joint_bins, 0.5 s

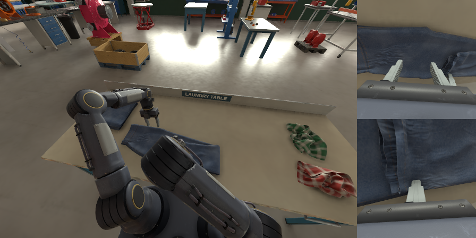R joints -75 74 -33 99 13 39 43, 335 75 847, 9 -26 -96, 0 -97 26, 0. L joints 26 47 25 76 -30 74 6, 509 286 948, -22 -17 -96, -1 -98 17, 64. Torso joints 571. Base. Head 11 49. Camera 50 18 1582, 64 13 -75, 20 -98 0

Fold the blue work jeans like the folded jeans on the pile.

122 141 131 92 130 150 142 35 128 128 128 128 128 128 128 149 128 128 128 128 128 128
